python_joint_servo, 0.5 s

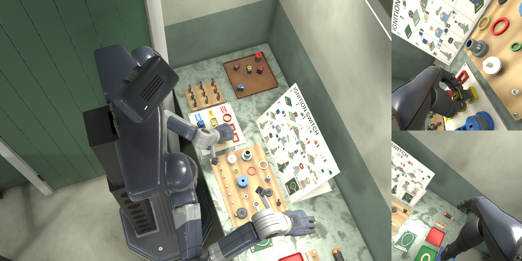R joints 92 80 -47 103 85 -97 5, 381 -446 445, 0 0 -100, 100 0 0, 96, tips 15 -12 123, 21 106 124, 4 106 125, -13 107 122, -28 104 102. L joints -33 -6 -19 101 -43 -87 44, 340 74 63, -1 38 -93, -100 -1 0, 18, tips 16 -29 124, 25 -61 126, 7 -62 125, -10 -43 56, -22 -42 51. Torso joints 708. Base. Camera 23 -690 1838, 11 42 -90, 96 -29 -2
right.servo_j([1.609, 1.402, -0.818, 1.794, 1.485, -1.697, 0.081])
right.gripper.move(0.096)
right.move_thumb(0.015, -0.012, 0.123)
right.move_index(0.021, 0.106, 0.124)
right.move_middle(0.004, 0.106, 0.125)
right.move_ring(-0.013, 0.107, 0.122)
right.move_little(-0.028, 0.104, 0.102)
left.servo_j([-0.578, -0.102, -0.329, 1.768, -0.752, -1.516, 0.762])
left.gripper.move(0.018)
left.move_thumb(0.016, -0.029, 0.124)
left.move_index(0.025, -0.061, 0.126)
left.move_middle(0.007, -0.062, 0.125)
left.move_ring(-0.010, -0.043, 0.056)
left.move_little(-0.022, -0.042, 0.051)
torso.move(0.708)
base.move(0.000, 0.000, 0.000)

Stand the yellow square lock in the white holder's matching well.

left.servo_j([-0.568, -0.116, -0.320, 1.752, -0.749, -1.473, 0.817])
left.gripper.move(0.003)
left.move_thumb(0.019, -0.056, 0.114)
left.move_index(0.022, -0.046, 0.120)
left.move_middle(0.005, -0.050, 0.119)
left.move_ring(-0.011, -0.043, 0.056)
left.move_little(-0.021, -0.041, 0.051)
